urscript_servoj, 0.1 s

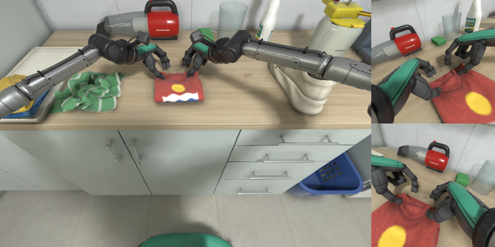R joints 87 29 -94 74 67 -28 55, 669 -7 907, 8 47 -88, 97 15 17, 36, tips 15 22 124, 24 73 125, 7 73 125, -10 40 67, -21 39 60. L joints 69 37 -66 78 68 -39 33, 659 78 908, 6 -47 -88, -97 18 -16, 39, tips 16 -20 124, 24 -75 125, 6 -74 126, -10 -40 66, -21 -39 59. Torso joints 249. Base. Head 0 46. Camera 131 0 1293, 60 0 -80, 0 -100 0
servoj([1.5147, 0.5066, -1.6344, 1.2877, 1.1675, -0.4840, 0.9582]) # right
rq_move(160) # right
set_thumb([0.015, 0.022, 0.124]) # right
set_index([0.024, 0.073, 0.125]) # right
set_middle([0.007, 0.073, 0.125]) # right
set_ring([-0.010, 0.040, 0.067]) # right
set_little([-0.021, 0.039, 0.060]) # right
servoj([1.1984, 0.6454, -1.1509, 1.3697, 1.1947, -0.6746, 0.5711]) # left
rq_move(151) # left
set_thumb([0.016, -0.020, 0.124]) # left
set_index([0.024, -0.075, 0.125]) # left
set_middle([0.006, -0.074, 0.126]) # left
set_ring([-0.010, -0.040, 0.066]) # left
set_little([-0.021, -0.039, 0.059]) # left
set_torso([0.249])
set_base([0.000, 0.000, 0.0000])
set_head([0.0011, 0.8013])

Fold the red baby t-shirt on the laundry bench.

servoj([1.5352, 0.4870, -1.6506, 1.2775, 1.1701, -0.5262, 0.9279]) # right
rq_move(183) # right
set_thumb([0.015, 0.025, 0.124]) # right
set_index([0.024, 0.069, 0.125]) # right
set_middle([0.007, 0.069, 0.125]) # right
set_ring([-0.010, 0.040, 0.066]) # right
set_little([-0.021, 0.039, 0.059]) # right
servoj([1.2105, 0.6615, -1.1825, 1.4000, 1.1410, -0.6674, 0.6403]) # left
rq_move(167) # left
set_thumb([0.015, -0.021, 0.124]) # left
set_index([0.024, -0.074, 0.125]) # left
set_middle([0.006, -0.070, 0.125]) # left
set_ring([-0.010, -0.041, 0.066]) # left
set_little([-0.021, -0.039, 0.060]) # left
